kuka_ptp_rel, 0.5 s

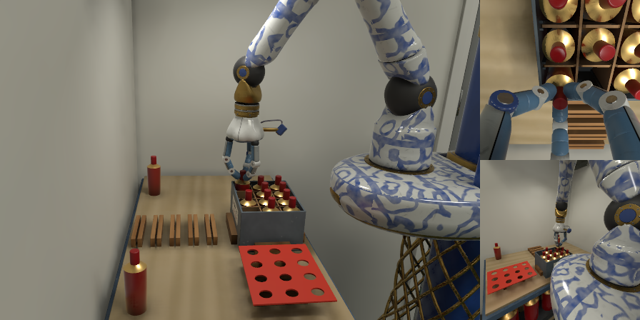R joints -13 27 -28 124 24 33 -93, 428 -73 139, 1 0 -100, 50 86 1, 10, tips 0 -13 146, 11 6 146, -12 7 146. Torso joints 578. Base. Camera 583 880 485, -14 -94 -31, -99 14 4

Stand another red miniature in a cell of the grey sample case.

PTP_REL {A1 1.34, A2 1.64, A3 1.53, A4 0.03, A5 1.30, A6 -1.68, A7 -1.14}
GRIP(11.3)
SET_thumb({thumb_x 0.0, thumb_y -13.0, thumb_z 6.8})
SET_index({index_x 16.9, index_y 9.2, index_z 9.1})
SET_middle({middle_x -17.1, middle_y 10.2, middle_z 10.0})
